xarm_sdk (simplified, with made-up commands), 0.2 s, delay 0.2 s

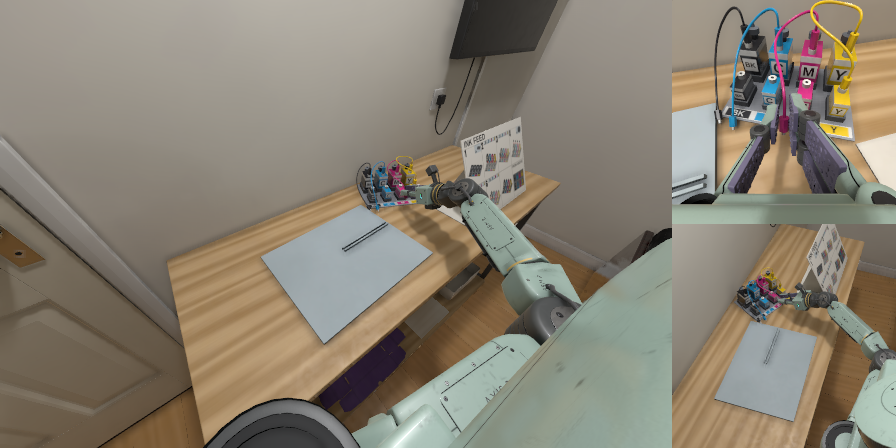R 671 -617 85, 86 -14 -48, -17 -99 -2, 11. Base. Head -32 41. Camera 228 -44 527, 64 -39 -66, -52 -85 0
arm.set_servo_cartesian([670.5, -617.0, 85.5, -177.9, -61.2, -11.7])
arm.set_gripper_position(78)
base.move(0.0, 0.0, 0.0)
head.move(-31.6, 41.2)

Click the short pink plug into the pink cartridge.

arm.set_servo_cartesian([653.3, -629.8, 94.2, -177.2, -78.7, -10.1])
arm.set_gripper_position(51)
base.move(-0.2, -0.3, 0.0)
